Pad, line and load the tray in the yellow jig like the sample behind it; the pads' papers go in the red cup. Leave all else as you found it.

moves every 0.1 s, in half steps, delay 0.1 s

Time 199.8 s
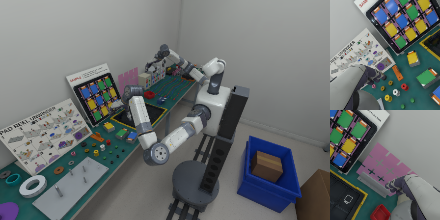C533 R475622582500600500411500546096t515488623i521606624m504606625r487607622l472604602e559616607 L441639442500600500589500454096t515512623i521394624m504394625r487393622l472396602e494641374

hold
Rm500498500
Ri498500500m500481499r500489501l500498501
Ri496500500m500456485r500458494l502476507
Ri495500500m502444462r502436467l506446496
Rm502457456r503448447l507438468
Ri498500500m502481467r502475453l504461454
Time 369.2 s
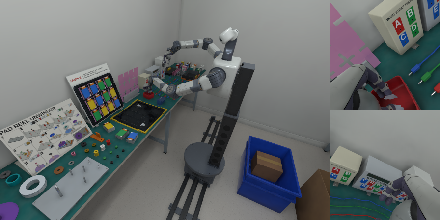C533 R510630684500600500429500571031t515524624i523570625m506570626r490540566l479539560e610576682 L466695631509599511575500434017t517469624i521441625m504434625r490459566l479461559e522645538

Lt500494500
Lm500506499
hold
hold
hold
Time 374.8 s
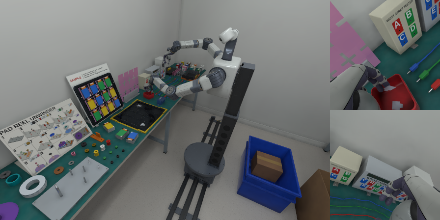C533 R510630684500600500429500571031t515524624i523570625m506570626r490540566l479539560e610576682 L468693629509599511575500434041t515481625i524425625m506424625r490459566l479461559e521645535

L492500507t500491500i500505500m500505500
L494500505t500496500i500505500m500505500
L495500504t500499500i500502500m500501500
L496500502t501495498i500505499m500504499r500500499l500499499
Lt500499500i500501500m500501500r500501500l500499500
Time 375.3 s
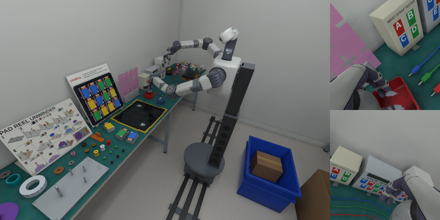C533 R510630684500600500429500571031t515524624i523570625m506570626r490540566l479539560e610576682 L466693631509599511575500434020t515471625i524436626m506435625r490459566l479461559e521644537

Lt501494498i500503499m500503499r500500499
Lt501491498i499504499m500504499r500500497l500500498
Lt500501500i500499500m500500501r500500501l500501500
Lm500499501r500500501
Ll500500502
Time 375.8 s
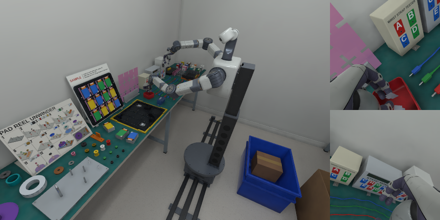C533 R510630684500600500429500571031t515524624i523570625m506570626r490540566l479539560e610576682 L466693631509599511575500434011t516465623i523439625m506438625r490460565l479461558e521643538

hold
hold
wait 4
Lt500496500i500504500m500505500
hold
Li500505500m500505500
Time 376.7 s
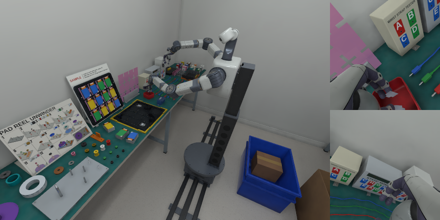C533 R510630684500600500429500571031t515524624i523570625m506570626r490540566l479539560e610576682 L466693631509599511575500434014t515468624i524439625m506439626r490460566l479461560e521643538

Lt500497500i500505500m500505500
Lt500497500i500505500m500505500
Li500505500m500505500
Lt500497501i500505500m500505500
Lt500497501i500504500
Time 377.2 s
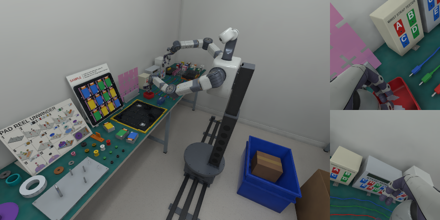C533 R510630684500600500429500571031t515524624i523570625m506570626r490540566l479539560e610576682 L466693631509599511575500434002t515463624i524445625m506446626r490460566l479461560e521643538

Lt500496500i500503500
Lm500501499
Lt500490496i499505498m500504497r500500499l500500499
Lt502481492i497510496m499510495r500500497l500500497
Lt503472486i496514493m498515492l501500497
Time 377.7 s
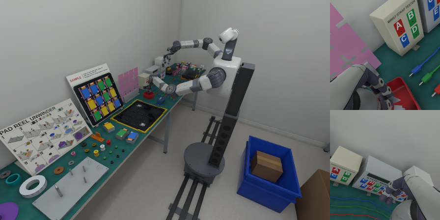C533 R510630684500600500429500571031t515524624i523570625m506570626r490540566l479539560e610576682 L466693631509599511575500434000t515460624i524449626m506449625r490460566l479461560e521643538

Lt503474488r500500497
Lr500500497l501499497
Lt500498499i500499501m500499501r500500501l501500500
Lt498514502r500500501
hold
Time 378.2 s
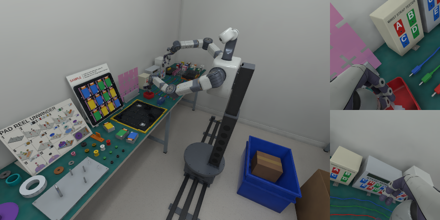C533 R510630684500600500429500571031t515524624i523570625m506570626r490540566l479539560e610576682 L466693631509599511575500434000t515453622i526454624m507450626r490460562l479460556e521643538

Lt498513501i499501499m500501499
Lt499507501
hold
hold
hold
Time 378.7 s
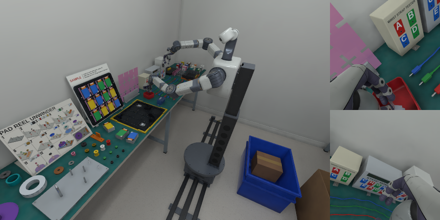C533 R510630684500600500429500571031t515524624i523570625m506570626r490540566l479539560e610576682 L466693631509599511575500434003t513469624i525453624m507450625r490460563l480461557e521643538

hold
hold
hold
hold
hold
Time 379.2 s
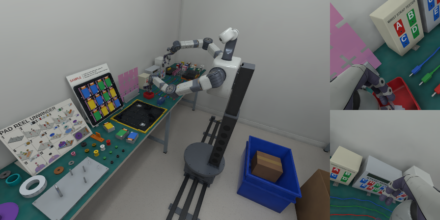C533 R510630684500600500429500571031t515524624i523570625m506570626r490540566l479539560e610576682 L466693631509599511575500434003t513470625i525453624m507450625r490460563l480461557e521643538

Li500494501
hold
hold
Li500494501
Li499497500
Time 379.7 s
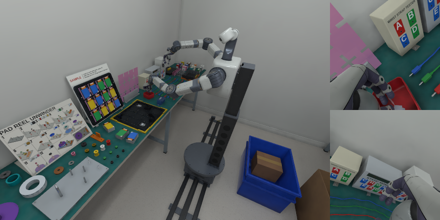C533 R510630684500600500429500571031t515524624i523570625m506570626r490540566l479539560e610576682 L466693631509599511575500434006t513470625i525447625m507450625r490460563l480461557e521643538

Li498500499
Li497506497
Li496511495
Li497511495
Li498510494
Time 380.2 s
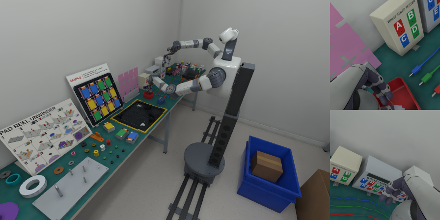C533 R510630684500600500429500571031t515524624i523570625m506570626r490540566l479539560e610576682 L466693631509599511575500434004t513470625i521452622m507450625r490460563l480461557e521643538

Li499509495
Li499506496
Li500502497
Lt502499499i500497503l501500500
Li501496503
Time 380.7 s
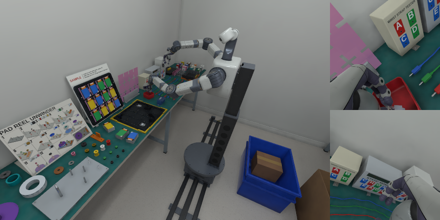C533 R510630684500600500429500571031t515524624i523570625m506570626r490540566l479539560e610576682 L466693631509599511575500434000t513471625i520461616m507450625r490460563l480461557e521643538

Lt503500499i500496503
Li500494503
Lt502501500
Lt500500501i499497502
Lt498500501i499500501
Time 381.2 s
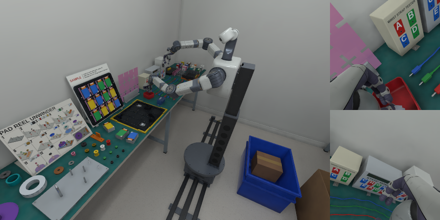C533 R510630684500600500429500571031t515524624i523570625m506570626r490540566l479539560e610576682 L466693631509599511575500434004t516471624i521453621m507450625r491460563l480461557e521643538

Li499503500
Li500504499
Li500502500
Li501499501
Li501496502
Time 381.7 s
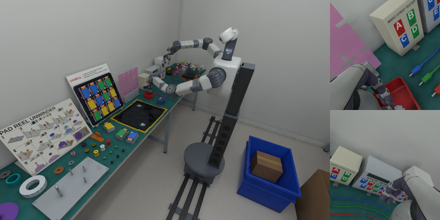C533 R510630684500600500429500571031t515524624i523570625m506570626r490540566l479539560e610576682 L466693631509599511575500434003t514471625i520456622m507450625r491460563l480461557e521643538

Li502494502
Li502495501
Li502495501
Li500497500
Li498501499
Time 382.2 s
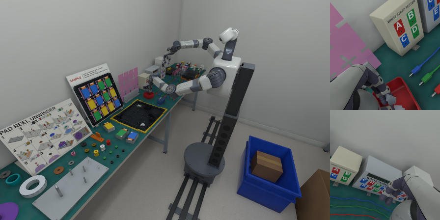C533 R510630684500600500429500571031t515524624i523570625m506570626r490540566l479539560e610576682 L466693631509599511575500434006t514471625i522450623m507450625r491460563l480461557e521643538

Li498506498
Li498507498
Li499506498
Li499506498
Li500503500
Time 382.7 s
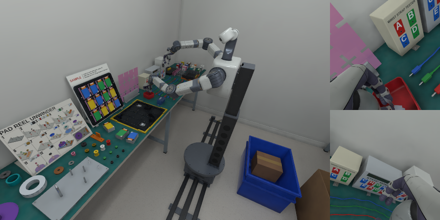C533 R510630684500600500429500571031t515524624i523570625m506570626r490540566l479539560e610576682 L466693631509599511575500434003t514471625i520455622m507450625r491460563l480461557e521643538

Li501499501
Lt500504500i501494502l502500500
Lt499510500i502495501
Li502495501
Li502495501
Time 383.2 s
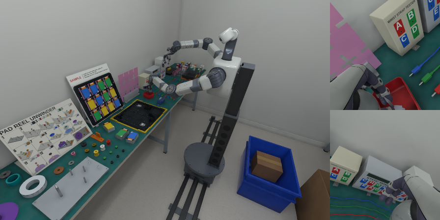C533 R510630684500600500429500571031t515524624i523570625m506570626r490540566l479539560e610576682 L466693631509599511575500434008t514474625i521453623m507450625r491460563l481461557e521643538

Li500497500
Li499500500
Li498504499
Li498505499
Li498505499
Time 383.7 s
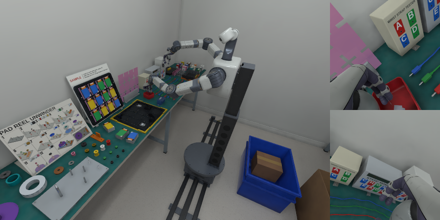C533 R510630684500600500429500571031t515524624i523570625m506570626r490540566l479539560e610576682 L466693631509599511575500434015t513481625i521450623m507450625r491460563l481461557e521643538

Li499505499
Li500504499
Li501501500
Li501497500
Li501495501
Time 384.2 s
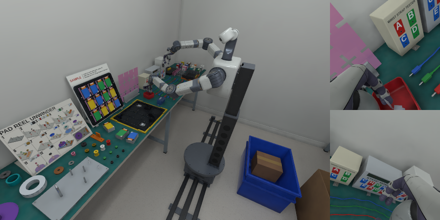C533 R510630684500600500429500571031t515524624i523570625m506570626r490540566l479539560e610576682 L466693631509599511575500434012t513481625i520457622m507450625r491460563l481461557e521643538

Li502495501
Li502494502
Li502495501
Li500498501
Li499504497
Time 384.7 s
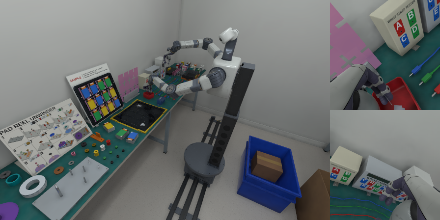C533 R510630684500600500429500571031t515524624i523570625m506570626r490540566l479539560e610576682 L466693631509599511575500434016t513481625i522449623m507450625r491460563l481461557e521643538

Li498506497
hold
hold
hold
hold
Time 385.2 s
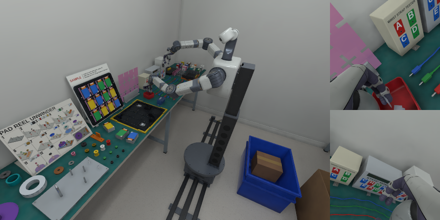C533 R510630684500600500429500571031t515524624i523570625m506570626r490540566l479539560e610576682 L466693631509599511575500434013t513481625i520454620m507450625r491460563l481461557e521643538

hold
hold
hold
hold
hold
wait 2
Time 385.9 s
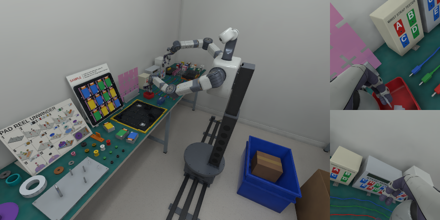C533 R510630684500600500429500571031t515524624i523570625m506570626r490540566l479539560e610576682 L466693631509599511575500434013t513481625i520454620m507450625r491460563l481461557e521643538

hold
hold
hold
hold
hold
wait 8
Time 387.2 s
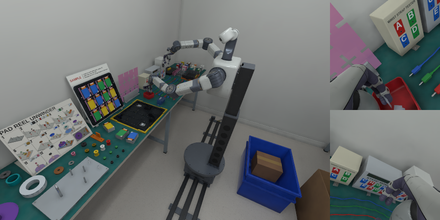C533 R510630684500600500429500571031t515524624i523570625m506570626r490540566l479539560e610576682 L466693631509599511575500434013t513481625i520454620m507450625r491460563l481461557e521643538

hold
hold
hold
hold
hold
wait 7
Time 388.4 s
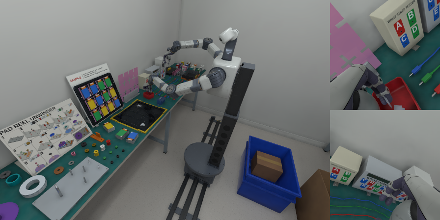C533 R510630684500600500429500571031t515524624i523570625m506570626r490540566l479539560e610576682 L466693631509599511575500434013t513481625i520454620m507450625r491460563l481461557e521643538

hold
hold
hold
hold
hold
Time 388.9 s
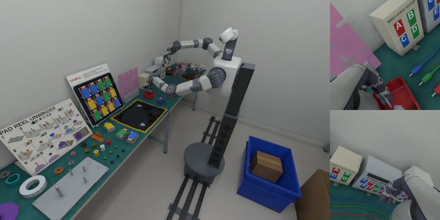C533 R510630684500600500429500571031t515524624i523570625m506570626r490540566l479539560e610576682 L466693631509599511575500434013t513481625i520454620m507450625r491460563l481461557e521643538

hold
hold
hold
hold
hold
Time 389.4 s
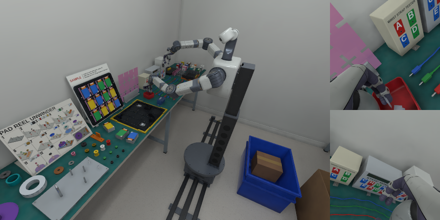C533 R510630684500600500429500571031t515524624i523570625m506570626r490540566l479539560e610576682 L466693631509599511575500434013t513481625i520454620m507450625r491460563l481461557e521643538

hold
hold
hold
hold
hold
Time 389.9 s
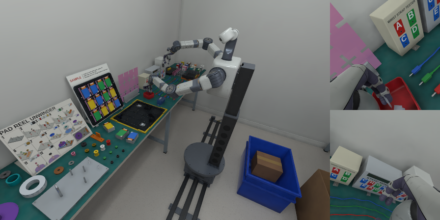C533 R510630684500600500429500571031t515524624i523570625m506570626r490540566l479539560e610576682 L466693631509599511575500434013t513481625i520454620m507450625r491460563l481461557e521643538

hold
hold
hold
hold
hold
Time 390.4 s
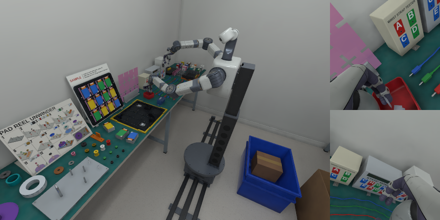C533 R510630684500600500429500571031t515524624i523570625m506570626r490540566l479539560e610576682 L466693631509599511575500434013t513481625i520454620m507450625r491460563l481461557e521643538

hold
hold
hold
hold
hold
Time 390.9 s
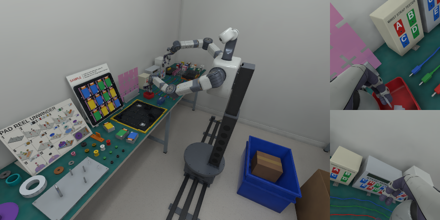C533 R510630684500600500429500571031t515524624i523570625m506570626r490540566l479539560e610576682 L466693631509599511575500434013t513481625i520454620m507450625r491460563l481461557e521643538

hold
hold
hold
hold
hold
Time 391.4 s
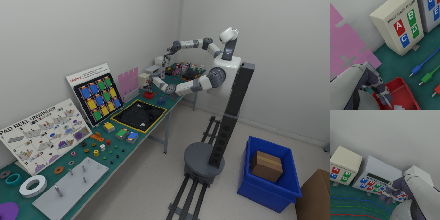C533 R510630684500600500429500571031t515524624i523570625m506570626r490540566l479539560e610576682 L466693631509599511575500434013t513481625i520454620m507450625r491460563l481461557e521643538

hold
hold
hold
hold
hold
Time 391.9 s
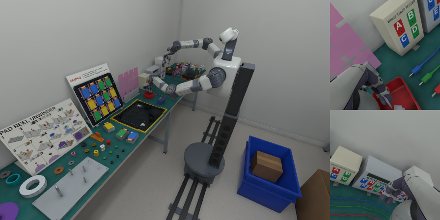C533 R510630684500600500429500571031t515524624i523570625m506570626r490540566l479539560e610576682 L466693631509599511575500434013t513481625i520454620m507450625r491460563l481461557e521643538

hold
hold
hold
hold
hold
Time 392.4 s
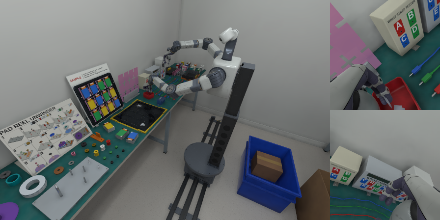C533 R510630684500600500429500571031t515524624i523570625m506570626r490540566l479539560e610576682 L466693631509599511575500434013t513481625i520454620m507450625r491460563l481461557e521643538

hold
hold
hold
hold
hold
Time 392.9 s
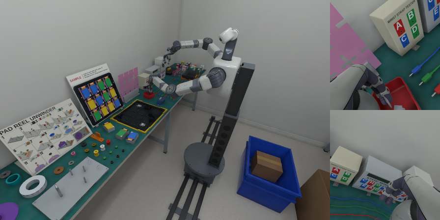C533 R510630684500600500429500571031t515524624i523570625m506570626r490540566l479539560e610576682 L466693631509599511575500434013t513481625i520454620m507450625r491460563l481461557e521643538

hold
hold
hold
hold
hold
